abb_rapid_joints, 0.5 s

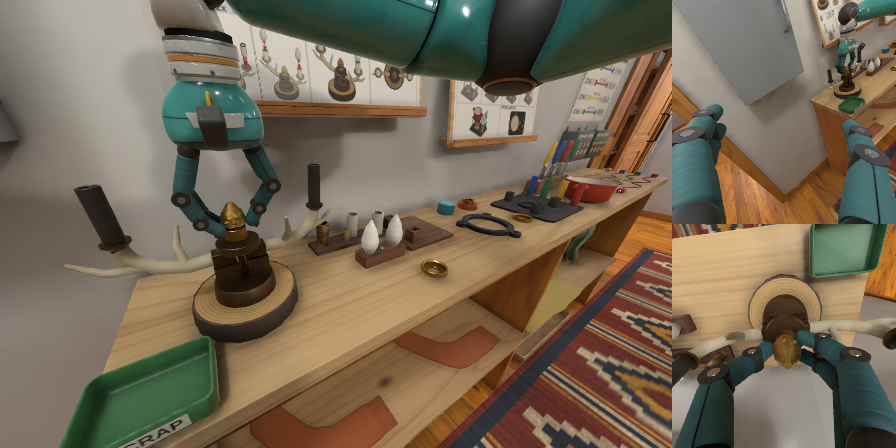R joints 81 37 -58 95 -104 98 163, 480 -63 959, 10 0 -100, 5 100 1, 24, tips 0 -20 145, 12 21 147, -12 21 148. L joints -4 31 99 133 -58 104 -131, 169 443 1155, 88 -43 -20, -47 -78 -41, 126, tips 0 75 145, 12 -74 147, -12 -74 147. Torso joints 483. Base. Head -29 25. Camera 189 -45 1071, 79 -45 -42, -49 -87 0
T_ROB_R: MoveAbsJ [81.2,37.4,-58.2,95.0,-104.1,98.4,163.4], vmax, fine, tool0;
T_ROB_R: g_MoveTo 23.7;
T_ROB_R: Set_thumb [0.0,-19.6,144.9];
T_ROB_R: Set_index [11.5,21.0,146.7];
T_ROB_R: Set_middle [-11.5,21.4,147.5];
T_ROB_L: MoveAbsJ [-3.7,31.3,98.6,132.6,-58.3,103.8,-131.2], vmax, fine, tool0;
T_ROB_L: g_MoveTo 126.1;
T_ROB_L: Set_thumb [0.0,75.1,145.5];
T_ROB_L: Set_index [11.5,-74.1,146.5];
T_ROB_L: Set_middle [-11.5,-74.1,146.5];
Set_torso [482.6];
Set_base [0.0,0.0,0.0];
Set_head [-29.4,24.7];

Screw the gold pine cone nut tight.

T_ROB_R: MoveAbsJ [82.4,38.0,-59.3,95.2,-103.0,97.6,145.7], vmax, fine, tool0;
T_ROB_R: g_MoveTo 33.7;
T_ROB_R: Set_thumb [0.0,-24.9,145.1];
T_ROB_R: Set_index [11.5,25.1,146.8];
T_ROB_R: Set_middle [-11.5,25.6,147.6];
Set_base [0.0,-0.2,0.0];
